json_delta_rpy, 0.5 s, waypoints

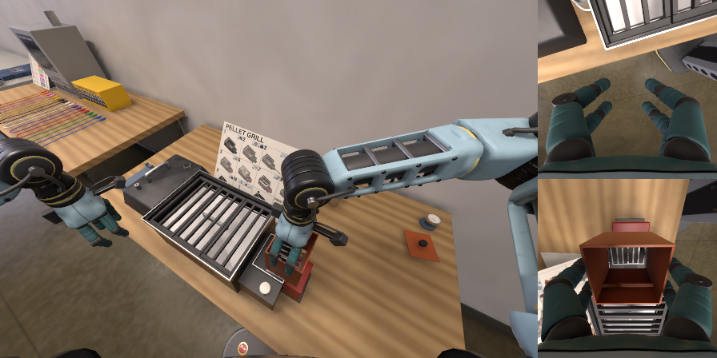R 313 -53 242, 0 -1 -100, -86 50 0, 95, tips 19 -55 131, 19 56 132, -19 56 132, -19 -56 132. L 352 390 240, 0 0 -100, -72 -70 0, 44, tips 19 30 131, 19 -30 131, -19 -30 131, -19 30 131. Base. Head 0 47. Camera 133 2 659, 68 0 -73, 0 -100 0

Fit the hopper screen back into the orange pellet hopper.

{"right": {"position": {"x": 14.3, "y": -72.6, "z": 33.3}, "rotation": {"roll": 0.6, "pitch": -0.2, "yaw": 0.0}, "grip": 0.72, "thumb": {"thumb_x": 0.0, "thumb_y": 17.3, "thumb_z": 1.8}, "index": {"index_x": 0.0, "index_y": -27.7, "index_z": 1.8}, "middle": {"middle_x": 0.0, "middle_y": -27.8, "middle_z": 1.7}, "ring": {"ring_x": 0.0, "ring_y": 27.4, "ring_z": 1.7}}, "left": {"position": {"x": -0.8, "y": -1.0, "z": 0.7}, "rotation": {"roll": -0.4, "pitch": -0.2, "yaw": 0.0}, "grip": 0.40, "thumb": {"thumb_x": 0.0, "thumb_y": -0.5, "thumb_z": 0.1}, "index": {"index_x": 0.0, "index_y": -0.3, "index_z": 0.0}, "ring": {"ring_x": 0.0, "ring_y": -0.1, "ring_z": 0.0}}, "base": {"forward": 0.2, "left": -0.2, "turn_left": 0.0}}
